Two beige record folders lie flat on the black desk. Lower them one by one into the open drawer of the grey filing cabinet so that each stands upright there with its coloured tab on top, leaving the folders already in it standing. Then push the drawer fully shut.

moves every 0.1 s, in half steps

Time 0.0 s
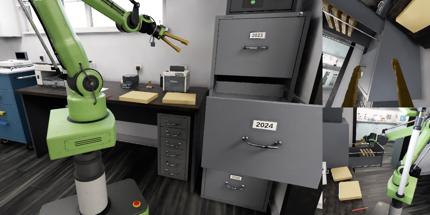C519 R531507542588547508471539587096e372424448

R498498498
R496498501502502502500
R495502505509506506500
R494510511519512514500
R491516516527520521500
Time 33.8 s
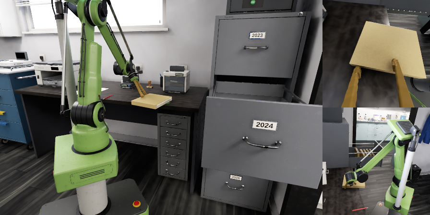C519 R467597599551581472481479404096e408464507

hold
R502496498
R502486498
R501468496503500503500
R504454491501500512500
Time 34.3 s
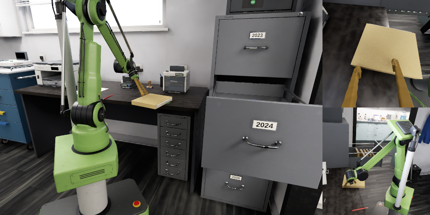C519 R468593598549583473481480404095e408463504

R512448479499498525500
R520452469499498535500
R528466459501498545500
R535478452503496553500
R536486449509494553500
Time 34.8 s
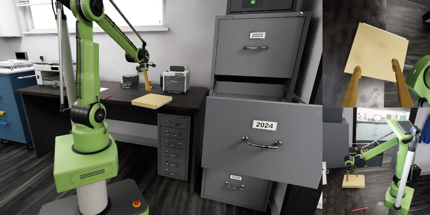C519 R474584589517595474492475403095e409460490

R536490449515494550500
R536494449518494547500
R537498453523494542500
R537498453529494539497
R535498454532492536500
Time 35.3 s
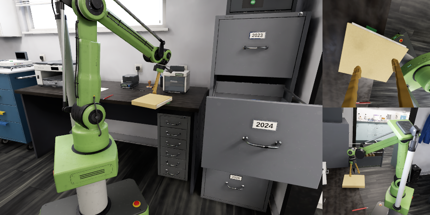C519 R486583575470595498506500400093e412460485

R537502453538492533500
R539504453541494530500
R541504450547494527500
R541508450552494522497
R540510448557496516500
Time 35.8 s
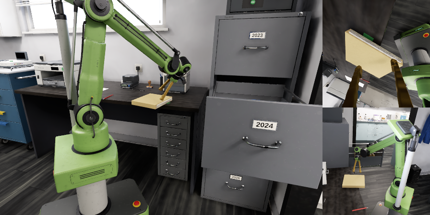C519 R497585561447576537506547412089e422461485

R541516452560498512500
R539522453562500505500
R532528458561502499500
R522536467562506495500
R514542479558506492500
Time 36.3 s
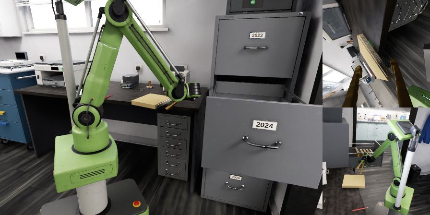C519 R506593550448541575504589455089e445467483

R502540489551506489500
R494534499541506489500
R490522502527504490500
R492510502513502495500
R496502501
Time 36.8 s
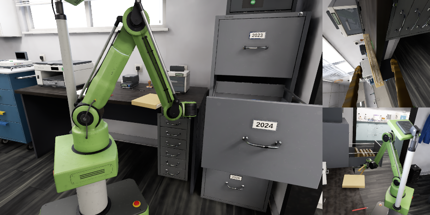C519 R505600550454521586510598481089e464476483

R500500500500500500500
R498498500500500498500
hold
hold
R500498498
hold
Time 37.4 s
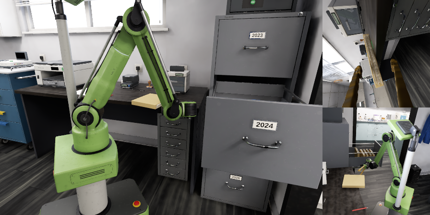C519 R505600550454522586511598481089e464476483

R502498498
hold
hold
hold
R493498504
R484498510500498500500
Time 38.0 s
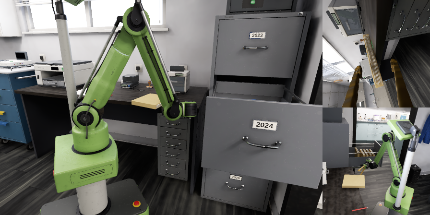C519 R505600550454522586511598481089e464476483

R469498519500496500500
R459498527500496500500
R450498533500494502500
R448498536500494502500
R450498535500494500500
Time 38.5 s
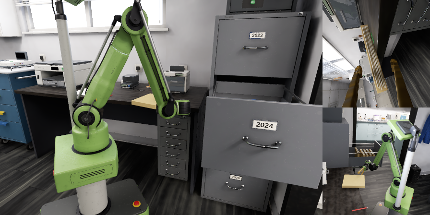C519 R493600558450521584510598482089e461475487

R453496530502494500500
R466498522
R480498512500498500500
R491496504
hold
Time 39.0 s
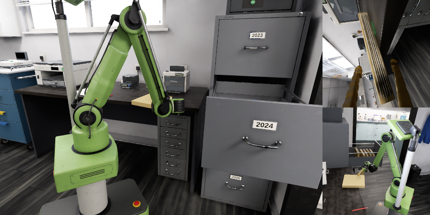C519 R486600564447521582511598482089e459474491

hold
R500500498500500500460
R500498498500500500460
R500498500500500500460
R498498500500500500460
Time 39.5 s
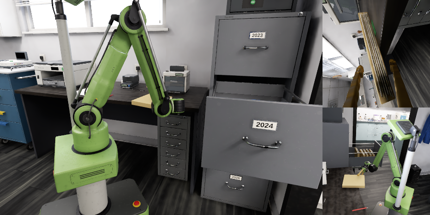C519 R486600564447521582511598482077e459474491

R498498498500500500460
R498498498500500500460
R500498500500500500460
R500498500500500500460
R498498498500500500460
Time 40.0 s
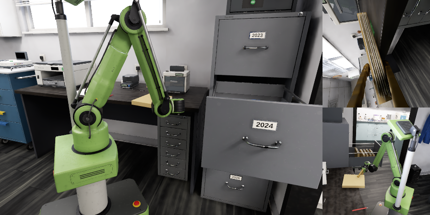C519 R486600564447521582511598482037e459474491

R498498498500500500490
R500498498500500498490
R500500498498500498490
R498498498498500498500
R498492500498500498500
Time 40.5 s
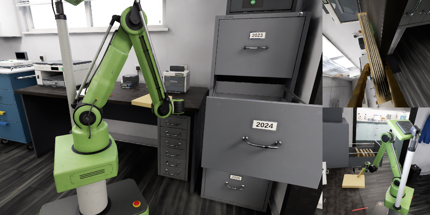C519 R486599564447519583510598484035e460475491

R498480500500500500500
R500460498505500503500
R500440498508500507490
R498428498512502510490
R498424498517502513490
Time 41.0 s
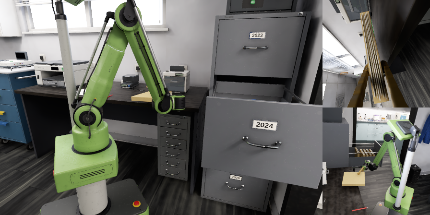C519 R486587564446511583506599491029e453471489

R500438500517500511490
R500460500512500508490
R498478498
hold
hold
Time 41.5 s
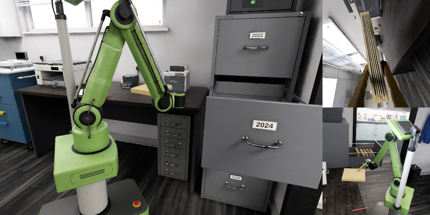C519 R486578564446501584500600499028e449469488

R500498500502500500500
R500496498
R504486491
R511472483
R524452470
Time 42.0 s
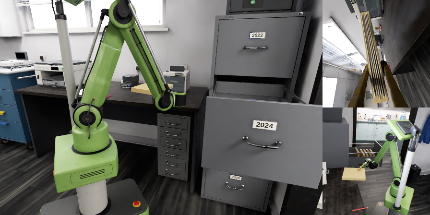C519 R487575562446501584500600499028e447468486

R542434458498504500500
R556420447494508499500
R567414439487512499500
R572414434481518498500
R574416433474522495500
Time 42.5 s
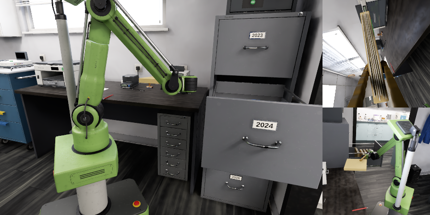C519 R504554547453512588501599487028e426461477

R577418428472524494500
R576422424472526494500
R575426421472526494500
R576430416470524492500
R577434412470524492500
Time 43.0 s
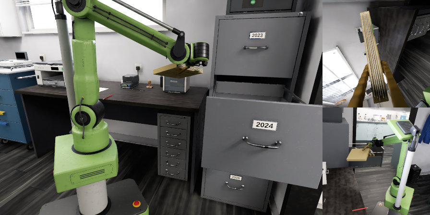C519 R523536528473538589502592461028e407459474

R574436408469524490500
R574440404469524490500
R573444401469524488500
R574450396469524488500
R572454395467524489500
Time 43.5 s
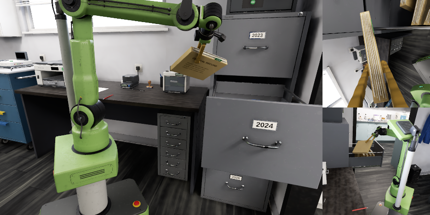C519 R546518499498567574497574433028e405459474

R571460391466522487500
R568464389466522487500
R571470384466522487500
R571474383466522485500
R569482381466520485500
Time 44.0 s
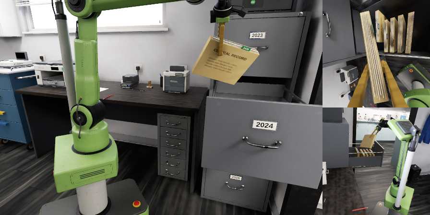C519 R565509468520586548488551415028e412459472

R566490379464520485500
R570504379464520485500
R567516381465518487500
R566534390465518487500
R563552401465516487500
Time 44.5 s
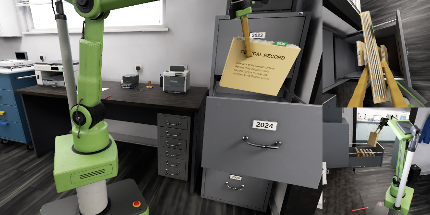C519 R582511439534593518478526406028e422461468

R553576421465514489500
R543598442470512492500
R527614466478508494500
R519624482485504497500
R509628492491502498500
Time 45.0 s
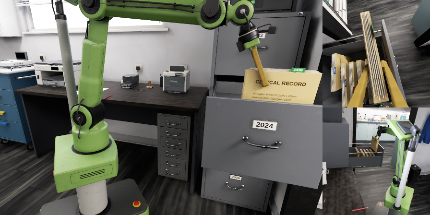C519 R594541423541590488469502405028e428462467

R502628498
R498620500
R500610500
R498596498
R498582500
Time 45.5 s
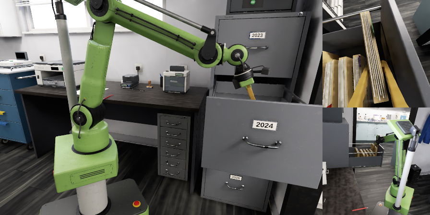C519 R594574423542590487468501405028e436464465

R498564500
R500548498
R498530498
R498516500
R498506500
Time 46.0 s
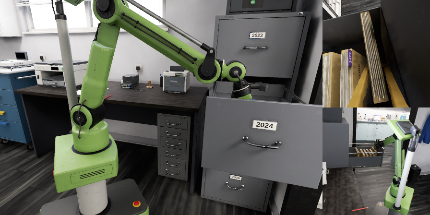C519 R594586423541590487468501405028e442466463

hold
hold
hold
hold
hold
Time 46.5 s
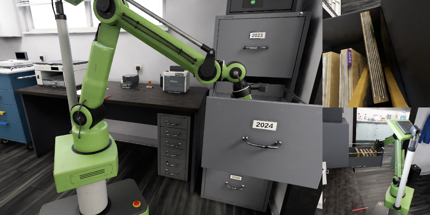C519 R594587423541590487468501405028e442466463

R498500498
R498506498
R500508498
R498498500
hold
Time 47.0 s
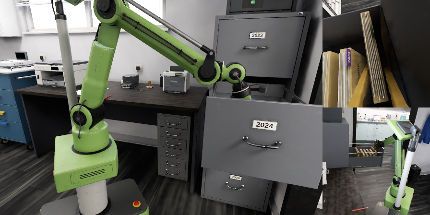C519 R594588423541590487468501405028e443466463

R498498498
hold
hold
hold
R500498498500500500523
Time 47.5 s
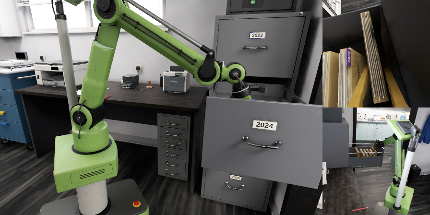C519 R594588423541590487468501405028e443466463

hold
hold
hold
hold
hold
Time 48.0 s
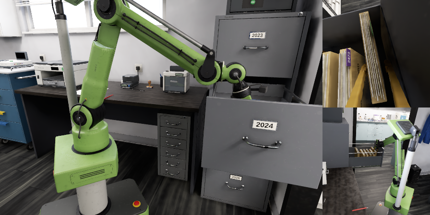C519 R594588423541590487468501405051e443466463

hold
hold
R498484498
R498468498
R498444498
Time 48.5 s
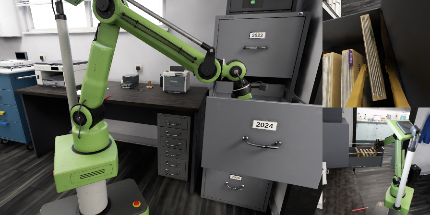C519 R594585423541590487468501405051e441466464

R498422500
R496400501
R498388498
R495380495
R492380490500498498496
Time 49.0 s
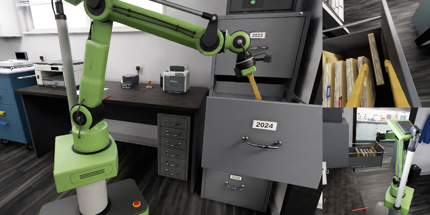C519 R594557423541590487468501405051e431463466

R481386478500488500500
R467402460500480502480
R450432439502468502500
R439470425504458501467
R433516418504452499500
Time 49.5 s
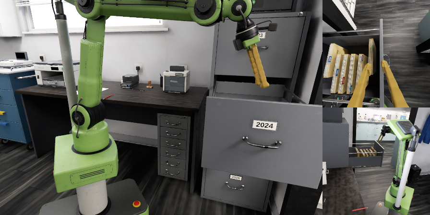C519 R585536413541591497488502401031e424461465

R433552426503450495473
R443582443502450489500
R455598463501450485500
R471598488501454485500
R483586506499462486500
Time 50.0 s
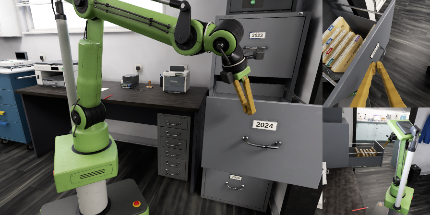C519 R570558398546586522539503408000e425462459

R493562514500474490500
R499536513501484494500
R499516506500490498500
hold
hold
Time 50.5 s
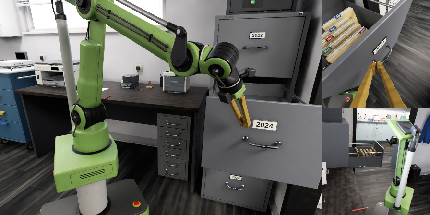C519 R569568401548583529552500415000e428463456

hold
R504498507
R505500515
R507500521
R507498523
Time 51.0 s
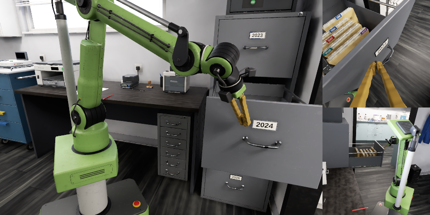C519 R570568403547583529552500415000e428463457

R508498527
R508498529
R509498535
R514498544502500498500
R515498552
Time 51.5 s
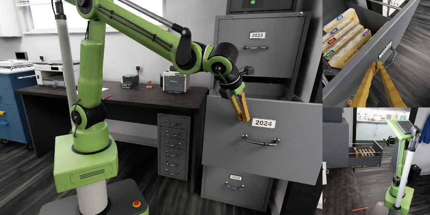C519 R574568413548583528552499414000e427462460

R519498559
R523498571502500500500
R525498577
R526498582503500497500
R526498582
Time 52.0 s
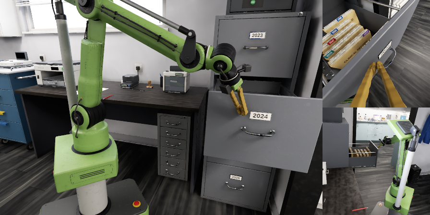C519 R580568432549582529551500414000e426462464

R528496582
R528496584502498498500
R528496584
R526498582
R526498582503500497500
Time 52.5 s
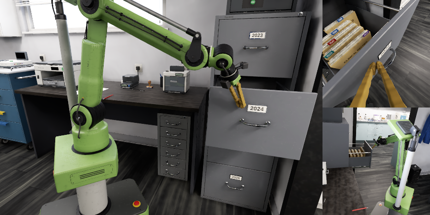C519 R588568454550582529551499414000e426462468

R526498582
R526496582
R526496582
R528496582503498497500
R528496584
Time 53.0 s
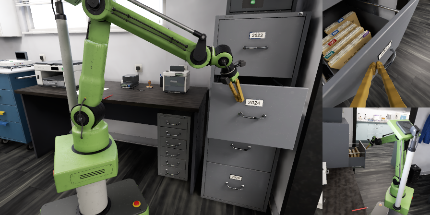C519 R595568474551581530551499414000e429462471

R526496582
R526496582
R526496582503500497500
R528498582
R527496580
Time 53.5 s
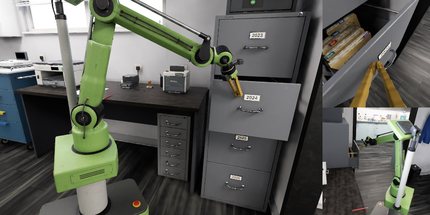C519 R603568498552580531551500414000e435463475

R525496579
R524496573502500498500
R520496565
R518498555
R515498550504498499500
